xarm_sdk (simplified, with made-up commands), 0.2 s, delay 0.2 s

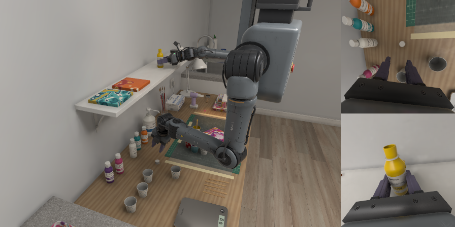R 703 -314 502, 92 30 -26, 31 -95 -1, 42. L 454 125 154, 32 -12 -94, -94 5 -33, 42. Base. Camera -100 968 888, 43 -77 -46, -87 -49 0
right.set_servo_cartesian([702.6, -314.2, 502.4, -178.6, -75.0, 16.6])
right.set_gripper_position(378)
left.set_servo_cartesian([453.6, 125.5, 154.2, -160.5, -5.4, -95.1])
left.set_gripper_position(378)
base.move(0.0, 0.0, 0.0)

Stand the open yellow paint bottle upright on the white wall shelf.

right.set_gripper_position(595)
left.set_servo_cartesian([453.5, 125.4, 154.2, -160.5, -5.4, -95.1])
